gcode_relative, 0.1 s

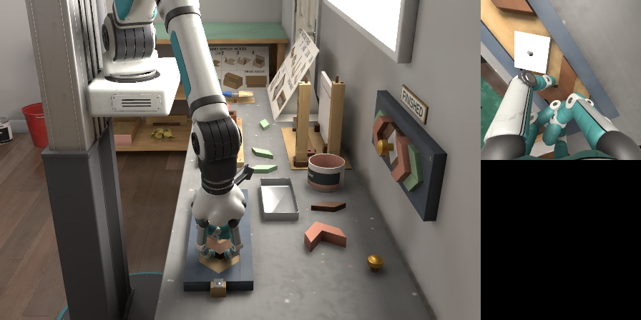R 296 -477 40, 0 21 -98, 0 -98 -21, 41, tips 0 -28 147, -21 8 87, 17 23 147, -17 23 147, 15 6 111. Base. Camera 325 -1373 622, 1 91 -41, 100 -2 0

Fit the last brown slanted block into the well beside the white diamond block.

G91 G1 X0.0 Y6.8 Z-0.7 A0.0 B0.0 C0.0 S41.1
